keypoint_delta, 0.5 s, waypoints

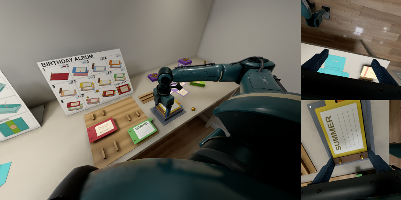R 64 429 370, 1 100 -1, 54 -1 -84, 85. L -553 235 -277, 0 100 0, -84 0 -54, 110. Base. Head -33 44. Camera 471, 0 69 72, 100 0 0

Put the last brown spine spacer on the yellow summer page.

R500501500495500509506500492 L500500500 B500500500
